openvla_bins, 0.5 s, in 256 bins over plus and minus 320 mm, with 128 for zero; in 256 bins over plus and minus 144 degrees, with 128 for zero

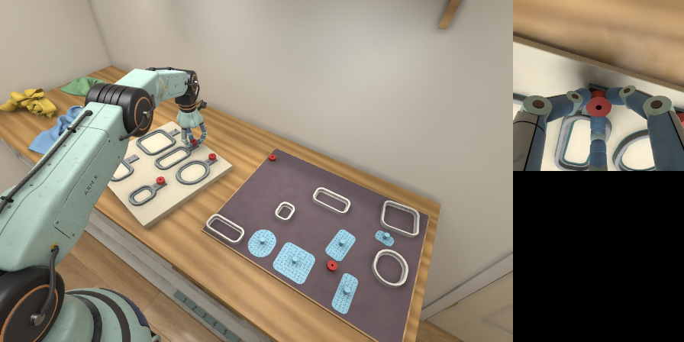R -247 -118 1038, -4 69 72, 56 62 -55, 21, tips 0 -18 146, 16 9 146, -17 9 146. Base. Camera 1551, 4 -69 -72

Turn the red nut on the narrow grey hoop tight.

128 128 128 127 144 145 12 128 124 130 133 130 131 123 131 131 128 128 128
